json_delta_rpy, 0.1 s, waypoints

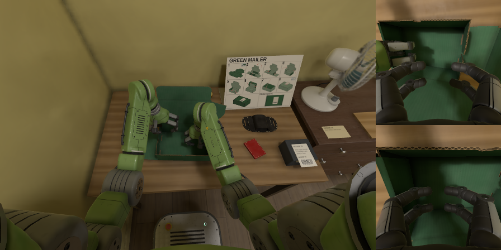R 483 -70 62, 3 9 -100, 6 99 9, 20, tips 18 -18 131, 18 18 131, -18 18 130, -18 -18 131. L 513 67 150, -1 -25 -97, 7 97 -25, 45, tips 18 30 130, 18 -30 131, -18 -31 131, -18 30 131. Base. Camera 104 -4 807, 54 -3 -84, -6 -100 0

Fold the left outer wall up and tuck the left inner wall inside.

{"right": {"position": {"x": 2.4, "y": 7.3, "z": -50.3}, "rotation": {"roll": 1.1, "pitch": 1.5, "yaw": 0.0}, "grip": 0.15, "thumb": {"thumb_x": 0.0, "thumb_y": -0.1, "thumb_z": 0.2}, "index": {"index_x": 0.0, "index_y": -0.1, "index_z": 0.1}, "middle": {"middle_x": 0.0, "middle_y": 0.1, "middle_z": -0.1}, "ring": {"ring_x": 0.0, "ring_y": 0.3, "ring_z": 0.4}}, "left": {"position": {"x": -2.7, "y": 76.8, "z": -7.0}, "rotation": {"roll": 1.1, "pitch": 0.1, "yaw": -0.2}, "grip": 0.36, "thumb": {"thumb_x": 0.0, "thumb_y": 0.0, "thumb_z": -0.1}, "index": {"index_x": 0.0, "index_y": 0.4, "index_z": 0.0}, "middle": {"middle_x": 0.0, "middle_y": -0.8, "middle_z": 0.1}, "ring": {"ring_x": 0.0, "ring_y": -0.2, "ring_z": 0.0}}, "base": {"forward": -0.2, "left": -0.4, "turn_left": 0.0}}
